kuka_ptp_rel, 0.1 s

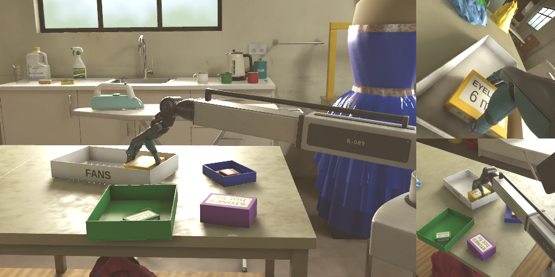R joints -18 94 317 7 -57 -12, 897 315 44, 0 0 -100, 88 47 0, 93, tips 15 -10 122, 21 103 119, 4 102 123, -13 102 120, -28 101 99. Torso joints 488. Camera -355 1129 474, 73 -65 -23, -67 -75 -1

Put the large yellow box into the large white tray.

PTP_REL {A1 0.01, A2 0.86, A3 0.1, A4 -0.05, A5 -0.85, A6 0.11}
GRIP(92.5)
SET_ring({ring_x -0.1, ring_y 2.2, ring_z -0.4})
